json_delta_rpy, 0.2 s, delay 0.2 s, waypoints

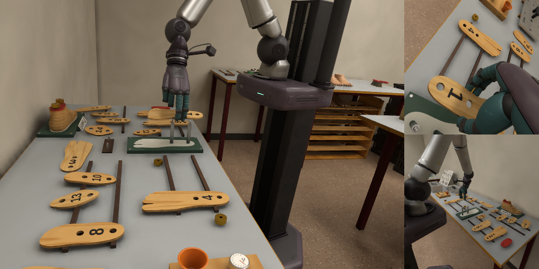R 468 103 138, -5 -18 -98, 30 94 -18, 40, tips 15 18 124, 24 73 125, 6 73 125, -10 42 56, -22 42 51. Base. Camera 798 830 378, -46 -81 -35, -88 46 10

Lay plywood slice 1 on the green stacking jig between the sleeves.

{"arm": {"position": {"x": -13.6, "y": -64.0, "z": -23.4}, "rotation": {"roll": -1.5, "pitch": 0.7, "yaw": 0.4}, "grip": 0.27, "thumb": {"thumb_x": 1.5, "thumb_y": 18.0, "thumb_z": -3.7}, "index": {"index_x": -0.8, "index_y": -8.6, "index_z": -1.5}, "middle": {"middle_x": -0.4, "middle_y": -7.9, "middle_z": -2.2}, "ring": {"ring_x": 0.3, "ring_y": -0.2, "ring_z": 0.3}, "little": {"little_x": 0.5, "little_y": -0.4, "little_z": 0.2}}}
